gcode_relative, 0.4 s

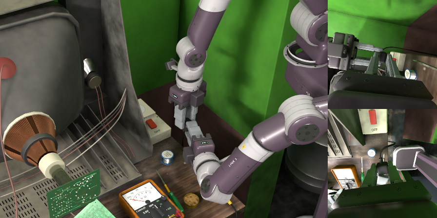R 392 -296 138, 1 0 -100, -99 -12 -1, 33. L 394 -264 126, -38 -92 -1, 1 1 -100, 24. Camera 1145 574 1113, -48 -61 -63, -81 59 4

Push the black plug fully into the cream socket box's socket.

T1 G91 G1 X0.0 Y0.0 Z0.0 A0.0 B0.0 C0.0 S22.9
T2 G91 G1 X-0.1 Y-0.3 Z-0.4 A0.1 B0.1 C-0.2 S37.8
